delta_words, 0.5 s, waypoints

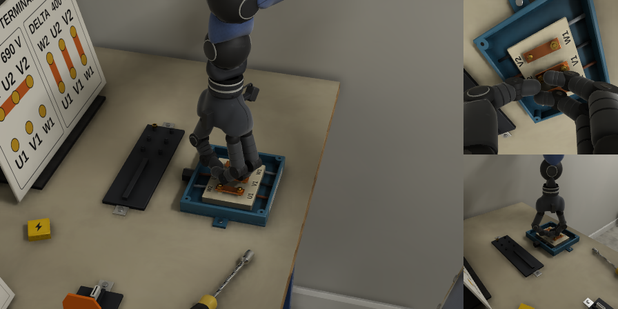R -3 883 1106, -3 100 -3, 72 0 -70, 0, tips 0 -12 159, 15 13 161, -15 1 156. Base. Camera 1718, 1 60 80, 100 -2 0

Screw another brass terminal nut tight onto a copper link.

R left 2 down 1 away 5 cw 55t500515490i500481490m500496498 B500500500
